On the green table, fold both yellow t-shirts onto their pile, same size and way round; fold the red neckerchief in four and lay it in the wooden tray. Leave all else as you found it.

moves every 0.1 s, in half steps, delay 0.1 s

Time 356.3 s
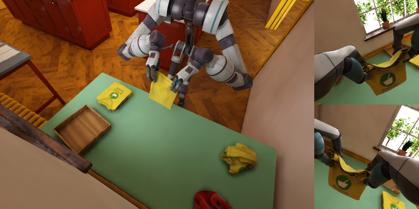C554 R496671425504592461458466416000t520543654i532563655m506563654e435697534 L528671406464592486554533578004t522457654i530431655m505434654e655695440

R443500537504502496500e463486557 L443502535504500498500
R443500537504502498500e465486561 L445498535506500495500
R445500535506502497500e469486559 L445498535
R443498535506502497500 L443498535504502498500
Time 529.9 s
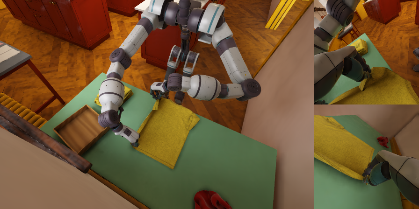C554 R468727341500600501587501451000t521548654i531565656m506563654e444662460 L508707416500600500587500451000t520451654i531438655m506440655e642665399

R515498491 L540498472
R511502493 L540504472
R511502493 L538510475
R512504495 L540514474e537484513
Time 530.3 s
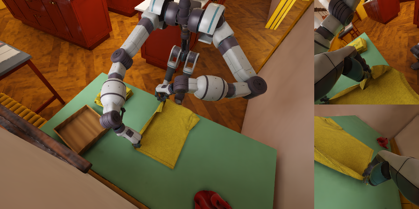C554 R471727339500600501587501451000t521548654i531565656m506563654e446661459 L516707411500600500587500451000t520451654i531438655m506440655e650663402

R512504495 L538518475
R510506495 L538522475
R508508495 L538524477
R506506495 L536524477
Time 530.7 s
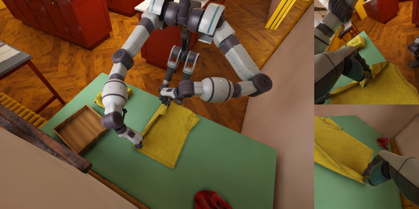C554 R473728338500600501587501451000t521548654i531565656m506563654e448662458 L524710406500600500587500451000t520451654i531438655m506440655e657661405

R506506495 L534526477
R508506495 L532526479
R508506495 L532528479
R508506495 L532530479
